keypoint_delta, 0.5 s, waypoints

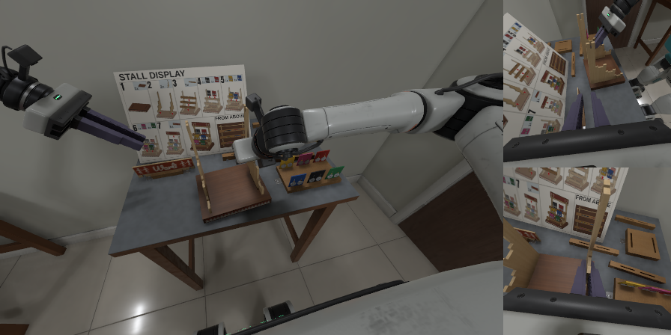R -5 349 380, -21 77 60, 94 0 33, 6. L -294 266 349, 69 71 16, 23 0 -97, 19. Base. Head -14 46. Camera 1239, 0 72 69, 100 0 0

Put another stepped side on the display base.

R501507499504498504494498500 E499500
